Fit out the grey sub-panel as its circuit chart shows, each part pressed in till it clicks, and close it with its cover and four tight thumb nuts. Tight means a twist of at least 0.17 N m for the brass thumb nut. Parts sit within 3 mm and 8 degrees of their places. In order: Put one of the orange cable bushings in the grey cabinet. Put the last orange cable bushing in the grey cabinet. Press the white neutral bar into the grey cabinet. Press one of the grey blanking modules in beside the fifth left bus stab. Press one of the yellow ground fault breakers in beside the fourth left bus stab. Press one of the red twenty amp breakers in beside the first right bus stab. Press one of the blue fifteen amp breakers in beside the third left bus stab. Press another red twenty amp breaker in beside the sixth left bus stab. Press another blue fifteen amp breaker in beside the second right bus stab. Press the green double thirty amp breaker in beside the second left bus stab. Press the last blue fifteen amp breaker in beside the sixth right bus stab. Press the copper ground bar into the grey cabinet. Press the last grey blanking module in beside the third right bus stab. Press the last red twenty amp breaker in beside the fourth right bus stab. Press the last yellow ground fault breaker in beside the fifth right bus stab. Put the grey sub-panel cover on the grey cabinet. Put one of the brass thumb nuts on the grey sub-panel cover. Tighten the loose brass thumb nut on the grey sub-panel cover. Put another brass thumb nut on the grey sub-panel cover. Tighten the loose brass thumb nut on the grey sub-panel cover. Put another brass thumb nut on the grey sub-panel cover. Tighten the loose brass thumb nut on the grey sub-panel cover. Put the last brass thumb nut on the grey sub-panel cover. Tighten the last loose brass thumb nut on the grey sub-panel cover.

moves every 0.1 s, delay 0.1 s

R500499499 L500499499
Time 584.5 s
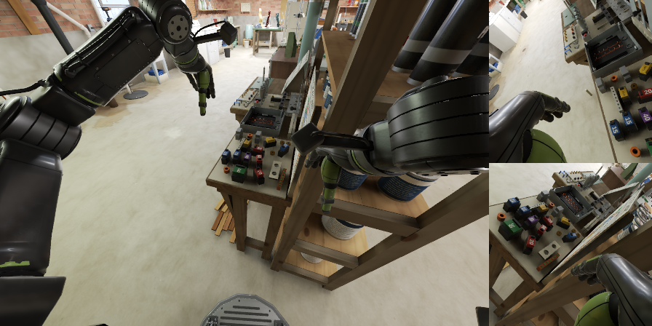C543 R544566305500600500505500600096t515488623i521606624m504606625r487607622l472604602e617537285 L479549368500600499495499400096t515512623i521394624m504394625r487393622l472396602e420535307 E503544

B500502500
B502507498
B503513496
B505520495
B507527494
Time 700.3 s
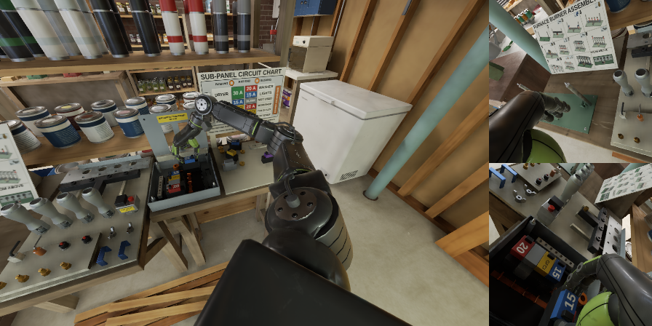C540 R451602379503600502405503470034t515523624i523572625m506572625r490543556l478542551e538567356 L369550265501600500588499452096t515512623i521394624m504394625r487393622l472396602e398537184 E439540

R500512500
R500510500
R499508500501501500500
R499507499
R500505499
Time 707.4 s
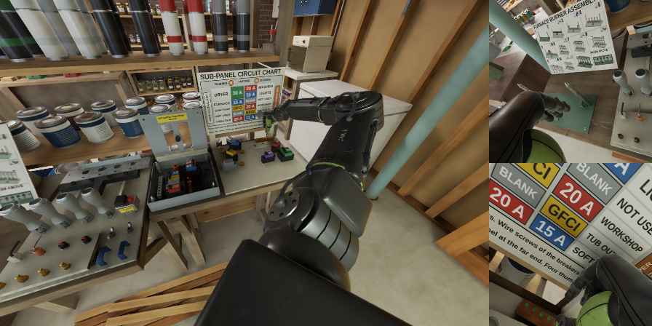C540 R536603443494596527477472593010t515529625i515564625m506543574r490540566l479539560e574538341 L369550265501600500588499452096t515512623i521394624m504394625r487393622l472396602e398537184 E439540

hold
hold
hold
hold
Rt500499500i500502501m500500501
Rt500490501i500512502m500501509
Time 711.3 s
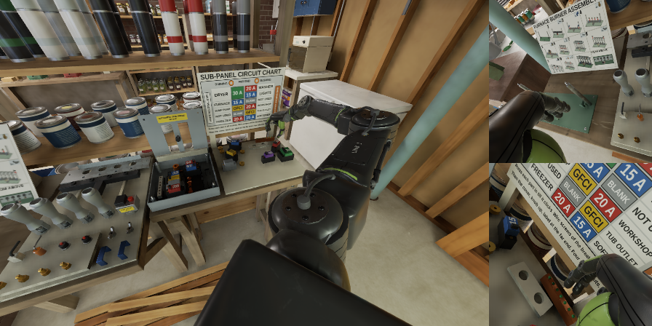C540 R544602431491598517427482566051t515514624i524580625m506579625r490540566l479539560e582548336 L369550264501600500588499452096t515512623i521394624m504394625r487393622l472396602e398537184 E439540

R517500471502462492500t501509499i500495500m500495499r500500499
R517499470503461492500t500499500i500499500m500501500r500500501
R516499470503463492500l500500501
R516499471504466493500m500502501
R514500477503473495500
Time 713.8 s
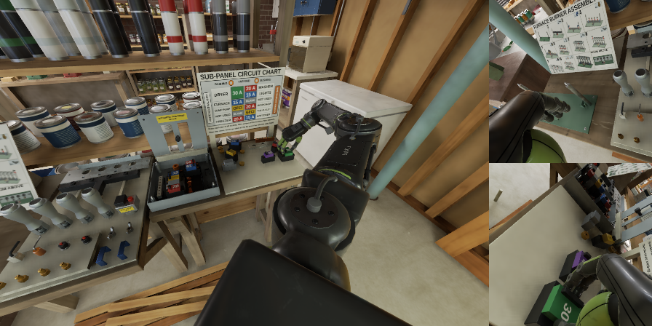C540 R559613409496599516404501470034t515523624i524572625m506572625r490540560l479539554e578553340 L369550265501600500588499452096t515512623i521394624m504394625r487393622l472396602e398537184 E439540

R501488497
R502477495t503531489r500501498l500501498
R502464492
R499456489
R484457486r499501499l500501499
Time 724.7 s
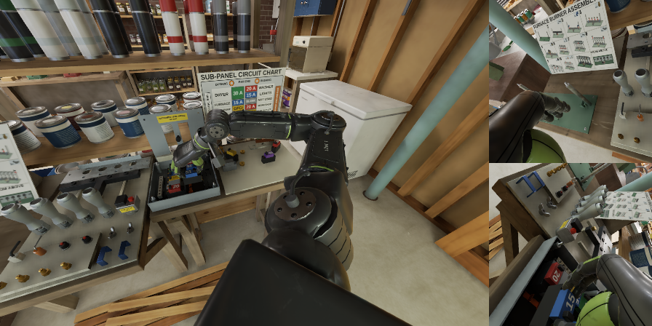C540 R459598355490595531405500469034t515523624i524572625m506572625r490542556l478542551e562553350 L369551265501600500588499452096t515512623i521394624m504394625r487393622l472396602e398537184 E439540

hold
R500503499500499500500
R499507498500498500500
R499511498
R500513499
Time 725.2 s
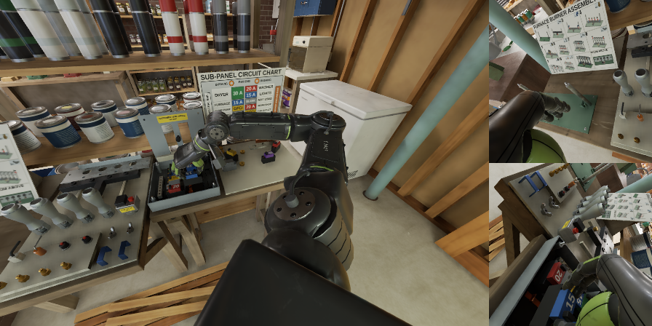C540 R459600355489595530405500468034t515523624i524572625m506572625r490542556l478542551e561554351 L369551265501600500588499452096t515512623i521394624m504394625r487393622l472396602e398537184 E439540

R500513499
R499512498
R499511498
R500509498
R500506499
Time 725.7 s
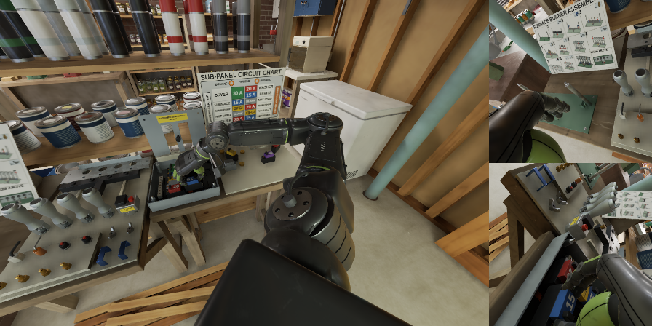C540 R458608355489595530405500467034t515523624i524572625m506572625r490542556l478542551e561555351 L369551265501600500588499452096t515512623i521394624m504394625r487393622l472396602e398537184 E439540

R500505499
R500505498
R500505498
R500505499
R500504499
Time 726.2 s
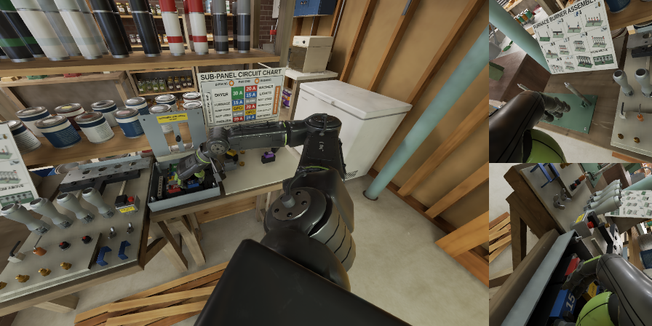C540 R458612354489595530405500467034t515523624i524572625m506572625r490542556l478542551e560556351 L369551265501600500588499452096t515512623i521394624m504394625r487393622l472396602e398537184 E439540

R501504499
R500505500
R500505500
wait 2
R500503500t500516496i499492499m500493498
R500501500t501500500i500500501m500499500
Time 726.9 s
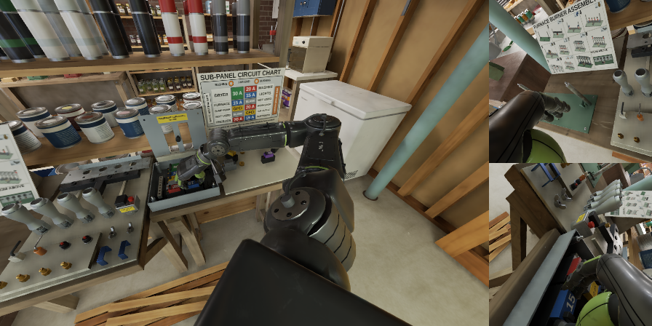C540 R458612355489594531405499467034t515523624i523572625m506572625r490542556l478542551e560556351 L369551265501600500588499452096t515512623i521394624m504394625r487393622l472396602e398537185 E439540

Rt500498500i500502500m500502500
R500501500t500497500i500504500m500504500
hold
R501500499m500501500
Ri500504500
R501498499i501505500
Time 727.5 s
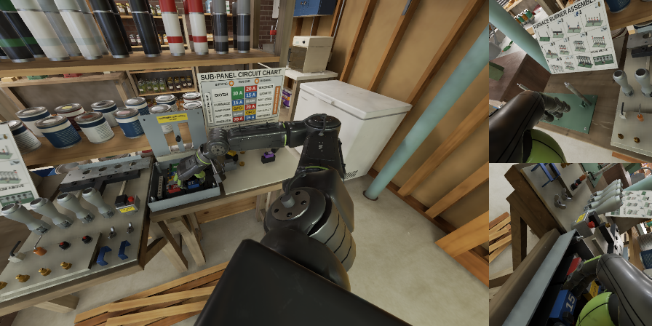C540 R458612355489595530405499467041t515519624i523573625m506575625r490542556l478542551e560556351 L369551265501600500588499452096t515512623i521394624m504394625r487393622l472396602e398537185 E439540

R501488499
R501477498
R501474498t500499500i500498500r500500503l501498504
R501478498m500501500r500499504l500499503
R501486499r500500505l501498505
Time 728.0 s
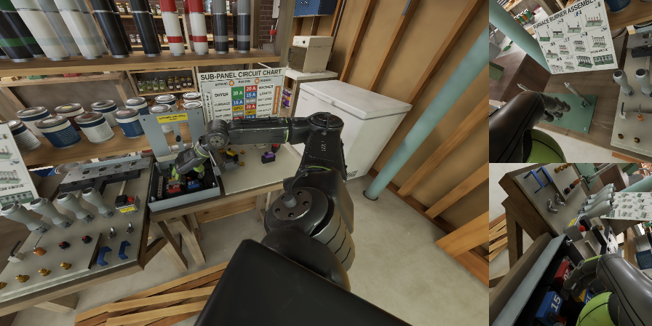C540 R458604355489595531405500468043t515518624i524577625m506575625r490542558l478541553e561555351 L369551265501600500588499452096t515512623i521394624m504394625r487393622l472396602e398537184 E439540

Rr500500504l500500503
R500499499r500500503l500500503
Rr500500502l500500502
Rr500500502
Rl501500501
Rt500499500i500502501m500499500
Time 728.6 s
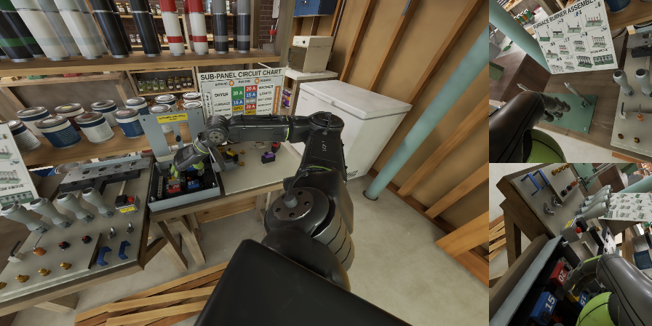C540 R458602355489595530405500468043t515518624i524575625m506576625r490542564l478540558e561554351 L369551265501600500588499452096t515512623i521394624m504394625r487393622l472396602e398537184 E439540

Rt499493501i498509502m499491497
Rt500483502i496516502m499475480r500499501
Rt500478500i495523499m500470460l500499501
Rt500478497i494520497m501480461
Rt500486497m501495476r500499501
Ri497505498m501498491
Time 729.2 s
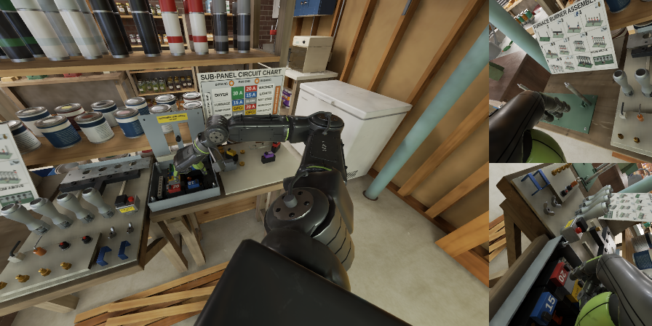C540 R458602355489595530405500468063t515495625i518601625m506544587r490541565l478539559e561554351 L369551265501600500588499452096t515512623i521394624m504394625r487393622l472396602e398537184 E439540

Rm500499494
Rm500500495
hold
Rm500500499
hold
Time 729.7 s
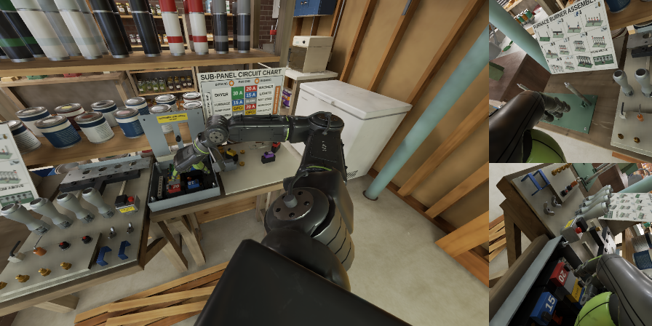C540 R458602355489595530405500468072t515488623i515606623m506543574r490540566l478539559e561554351 L369551265501600500588499452096t515512623i521394624m504394625r487393622l472396602e398537184 E439540

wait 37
R509498508499505500500t500510502i500483502
R518498519498510501500t500512502i500482502
R525499526497514502500t500513501i500485501
R529499530496516502500t500510500i500488500e521487488
R530499532496517502500t500509499i500488500
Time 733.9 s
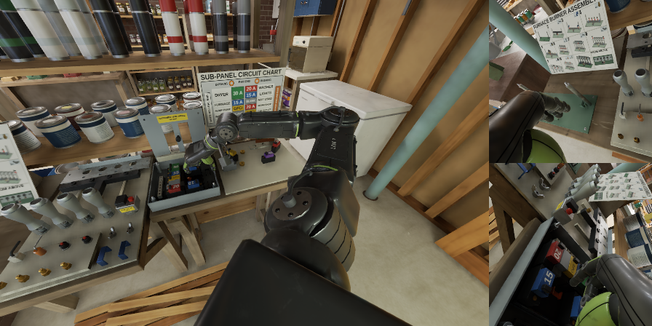C540 R467602364493596528401497483049t515501625i515587626m506543574r490540566l478539559e567549348 L369551265501600500588499452096t515512623i521394624m504394625r487393622l472396602e398537184 E439540

R530498533497518502500t500510500i500489500
R530499532497518502500t500511500i500488500
R530499532497517503500t500511500i500489500
R530499532497517504500t500509500i500494500
R530499532497517504500t500509500i500496500
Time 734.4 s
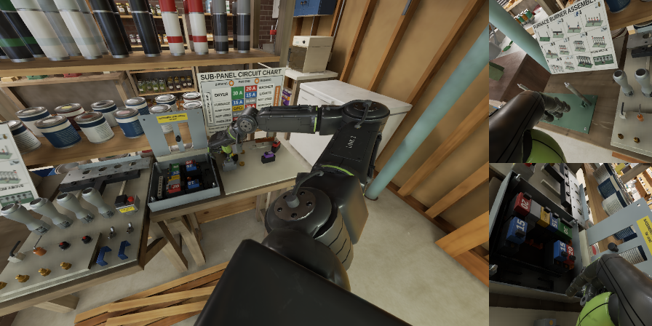C540 R483602382496597523402492517024t515517625i515568626m506543574r490540566l478539559e577543340 L369551265501600500588499452096t515512623i521394624m504394625r487393622l472396602e398537184 E439540

R531498532498517503500t500499500
R531498533498517503500t501507498i501490497m500500499r500500499l501500499
R530498532498518504500t500505500i499500500m500501500r501500500l501500500
R530499532499518504500t500505500i499502500r501500500e504499496
R530499532499517504500t499500501i499504501m500500501r500500501l500500501e504502497
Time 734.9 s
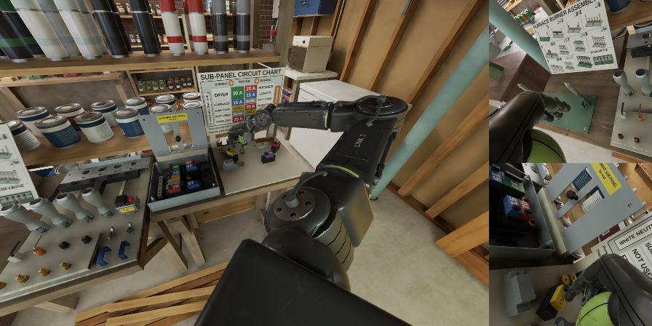C540 R500602400497598520414487549013t515526624i515564625m506544574r490540566l479539559e581539336 L369551265501600500588499452096t515512623i521394624m504394625r487393622l472396602e398537184 E439540

R530498532499517504500t500501500r499500500
R531499532499517504500i500501500
R531499531500517504500
R531499532500518504500t500501500
R531499532500518504500
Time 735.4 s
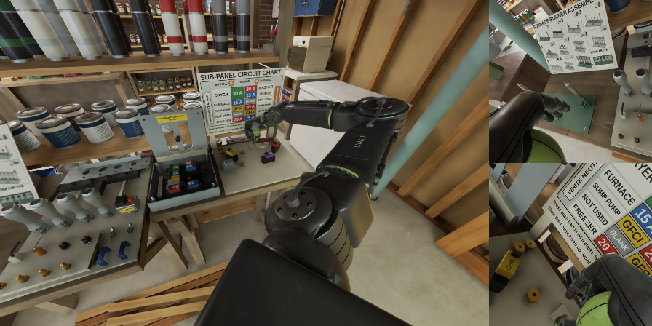C540 R519603421495598519438482576013t515527624i515566625m506544575r490540566l479539560e582540336 L369551265501600500588499452096t515512623i521394624m504394625r487393622l472396602e398537184 E439540

R530499531501517504500
R531499532501517504500
R531499532501518504500
R529499530501517504500
R524498525502514503500
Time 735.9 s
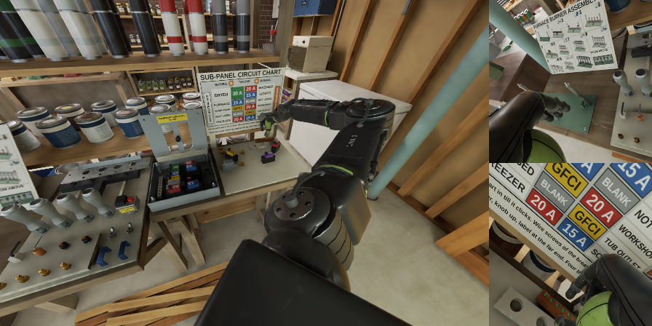C540 R534603437494598521464478591013t515527624i515566625m506544575r490540566l479539560e579541338 L369551265501600500588499452096t515512623i521394624m504394625r487393622l472396602e398537184 E439540

R519498518502510502500
R510498509501506501500
hold
hold
hold
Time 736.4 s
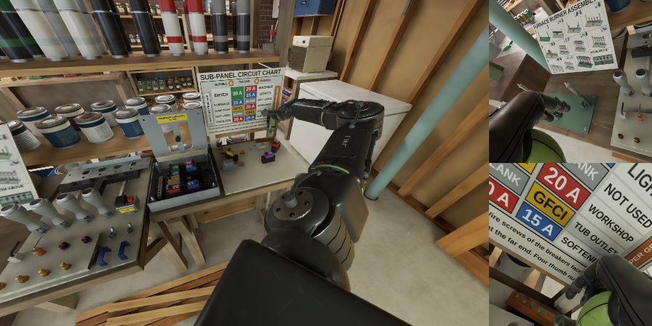C540 R540603444494597524477476594013t515527624i515566625m506544575r490540566l479539560e576543341 L369551264501600500588499452096t515512623i521394624m504394625r487393622l472396602e398537184 E439540

hold
R500509502499500500500
R499520506
R498529508499500500500
R498533508
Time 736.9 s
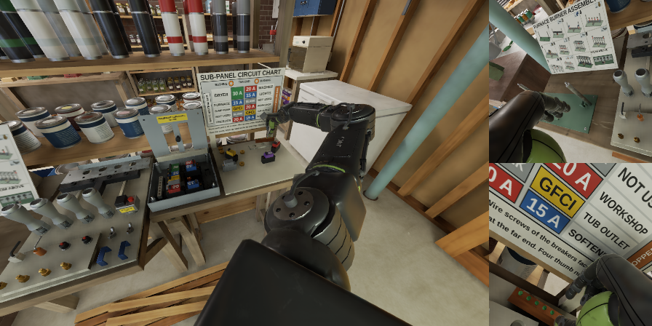C540 R540609446495597522477477595013t515527624i515566625m506544575r490540566l479539560e574546343 L369551265501600500588499452096t515512623i521394624m504394625r487393622l472396602e398537184 E439540

R498529506
R499520503t500505500i500496500
R501509500
Rt500505500i500496500
Rt500505500i501495500
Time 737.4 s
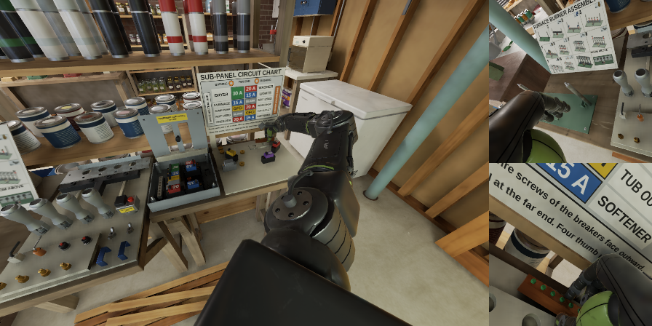C540 R539621449495597522477477595007t515531624i515563625m506543574r490540566l479539560e568552347 L369551264501600500588499452096t515512623i521394624m504394625r487393622l472396602e398537184 E439540

Rt500504500
Rt500504500i499500500
R499499499t500503499i500496499
Rt500508497i501491497m500500498r500500498l500500498
Rt501513495i502485495m500500497r500500497l501500497
Rt501514495m500500497
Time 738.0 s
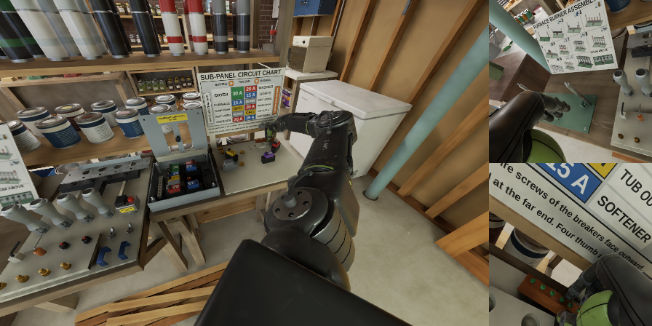C540 R539621449495597522477477595002t515535624i516560625m506544573r490540565l479539559e567552347 L369551264501600500588499452096t515512623i521394624m504394625r487393622l472396602e398537184 E439540

R500498498i502486495m500500497r500500497l501501497
Rm500500497r500500497
Rm500500497l500500498
Rm500500497r500500497l500500498
hold
Rm500500497r500501497l500501498
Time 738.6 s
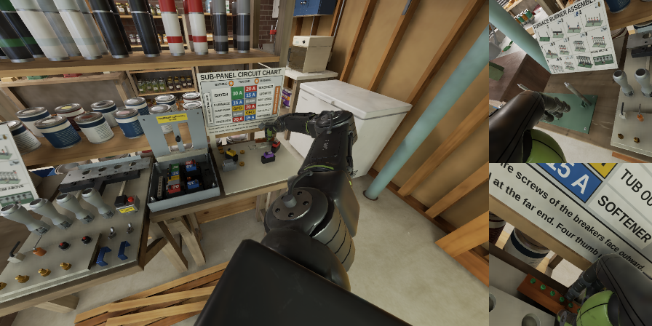C540 R539621449495597522477477595001t515535624i516559625m507544568r490540560l479540554e567552347 L369551264501600500588499452096t515512623i521394624m504394625r487393622l472396602e398537184 E439540

hold
Rm500500497r500501498l500501498
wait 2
R500489496m500501498r500501499l500501499
R501479493500502500500
R502466490500507500500
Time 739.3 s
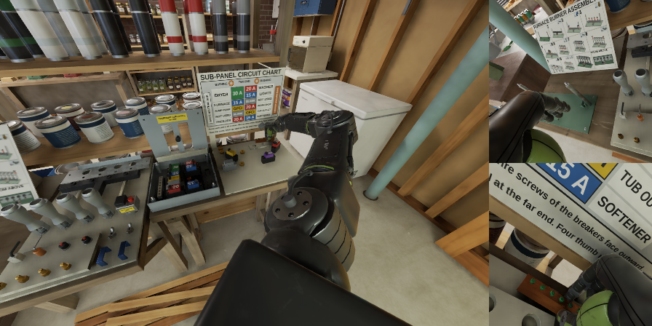C540 R539620448495597522477478595002t515535624i516559625m507544564r490541557l478541551e568551346 L369551264501600500588499452096t515512623i521394624m504394625r487393622l472396602e398537184 E439540

R502456488500512500500t502514496r499502499
R495456481500515500500
R482464471499518500500
R471473463499519500500
R461485458500520500500e498504502
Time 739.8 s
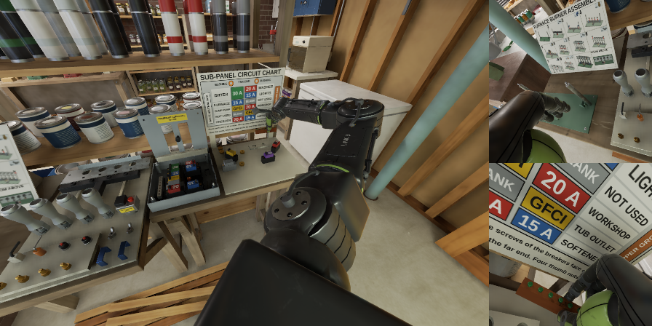C540 R536601440500598522499478598002t515535624i516559625m507545562r489543555l478542550e576542341 L369551264501600500588499452096t515512623i521394624m504394625r487393622l472396602e398537184 E439540

R455494454500521500500e488515511
R452499451499521500500
R452500450498522499500
R451500451498522499500
R456501456498519500500
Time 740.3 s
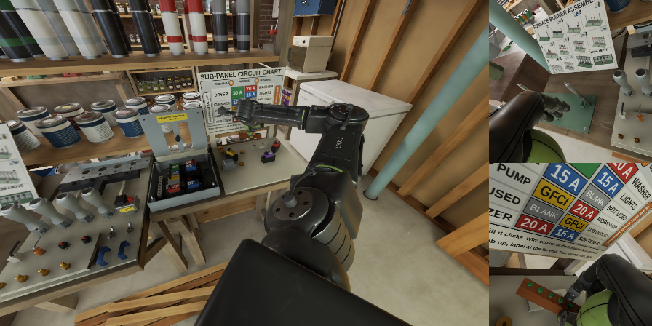C540 R510596413509597521541477588002t515535624i516559625m507545562r489543555l478542550e563552349 L369550265501600500588499452096t515512623i521394624m504394625r487393622l472396602e398537184 E439540

R470501469498512500500
R485500483498506499500
R492499489499504499500
R492499490499504500500t503514495i502488496
R490500490499503500500e488499504
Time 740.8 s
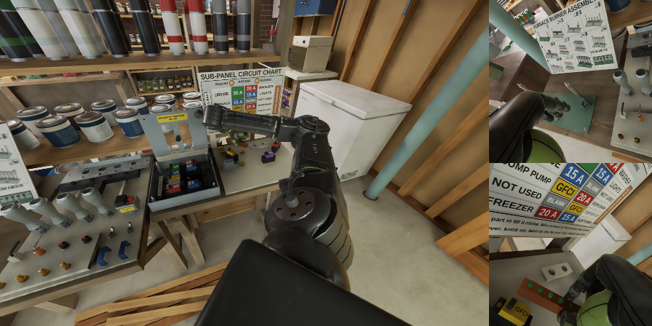C540 R499596402513597519555477580002t515535624i516559625m507545562r489543555l478542550e553559353 L369550265501600500588499452096t515512623i521394624m504394625r487393622l472396602e398537184 E439540

R489501490499503500500e488489505
R490499490500503500500e489484504 Le500500501
R491499490499503500500e489483503 Le500501501
R493498490499504500500e489482503 Le500500501
R493498490500504500500e488483502 Le500500501
